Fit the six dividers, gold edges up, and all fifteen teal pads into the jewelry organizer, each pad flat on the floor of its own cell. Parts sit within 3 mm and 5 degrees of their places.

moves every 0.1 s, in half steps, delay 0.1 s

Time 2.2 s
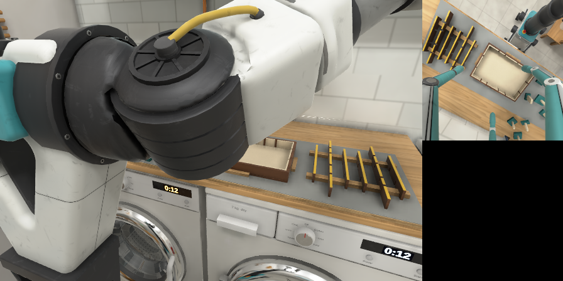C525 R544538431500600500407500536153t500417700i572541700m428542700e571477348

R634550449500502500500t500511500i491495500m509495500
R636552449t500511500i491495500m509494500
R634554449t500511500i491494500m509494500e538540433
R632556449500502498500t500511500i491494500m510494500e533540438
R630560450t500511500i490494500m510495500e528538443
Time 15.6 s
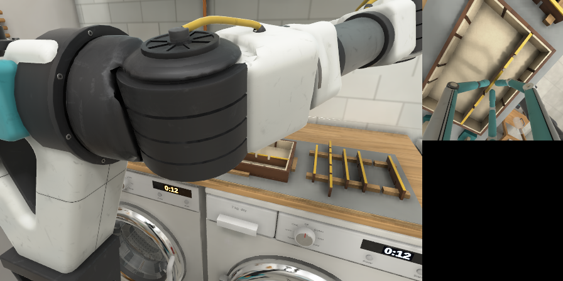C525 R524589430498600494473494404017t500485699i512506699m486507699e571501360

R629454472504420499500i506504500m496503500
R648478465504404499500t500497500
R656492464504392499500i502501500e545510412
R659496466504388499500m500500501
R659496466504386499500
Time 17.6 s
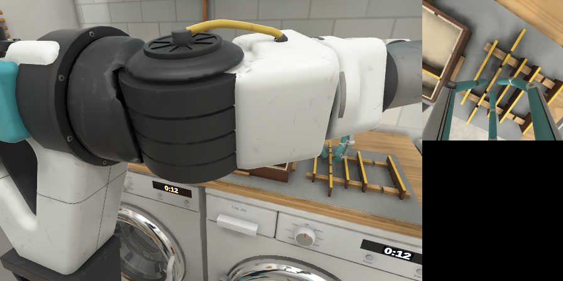C525 R590592416500600500592500461028t500480700i518510699m483510699e587507327

R498524498t500505500i496498500e500510502
R496510501t500505500i496498500m504497500
R496504499t500505500i496497500m504498500
Rt500505500i496497500m504498500
Rt500505500i496497500m504498500
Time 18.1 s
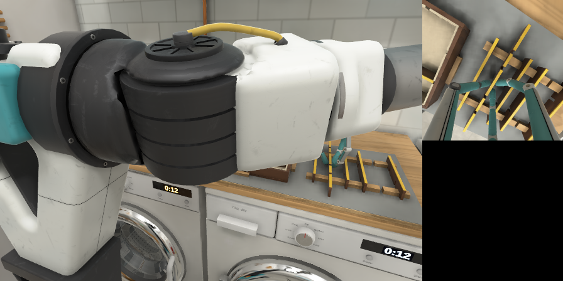C525 R590596417500600500592500461012t500488700i511507699m489507699e587509328

Rt500501500i496497500m504497500
Ri495497500m500499500
Ri495497500m499500500
Ri495496500
Rt500510497i490493495m511493496
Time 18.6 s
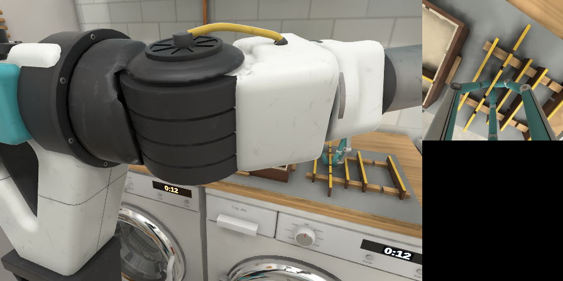C525 R590596416500600500592500461007t500489700i506505700m491506700e587509328

Rt500526488i470481482m531481483
R498486498t500541478i455472466m546473469
R498468498t500544475i451469461m549470463
R492440501500504498500t500542477
R484412504500512498500m548470464
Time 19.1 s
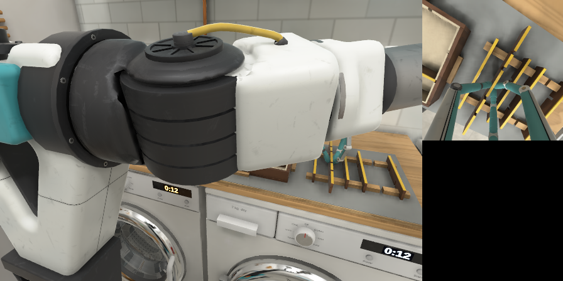C525 R590594416500600500592500461000t500493698i502505699m496505698e587508328

R458406519500530498500
R421424538500552498500
R385452556498576498500
R367476567498594498500e468478584
R361490570498604498500e461476591
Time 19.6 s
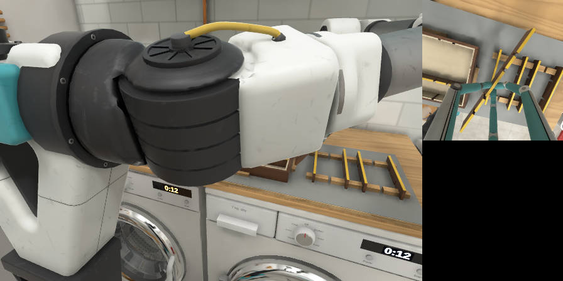C525 R577579423501600499575499434000t500493698i502505699m495505698e585503333

R363496568498610500500
R364498565498612500500
R365500567498612500500
R363500568498606500500
R363506568498596500500
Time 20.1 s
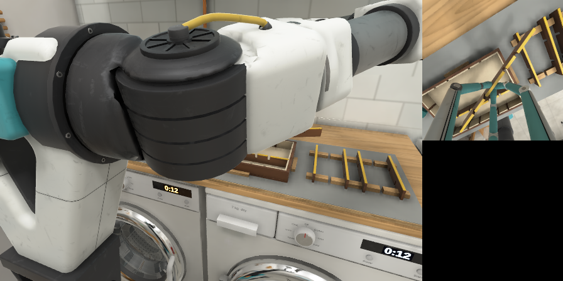C525 R548579438500600497506497400000t500493698i502505699m495505698e575498353

R383520554500576502500
R421538536500552502500
R458538519502530502500
R484526504e494510513
hold
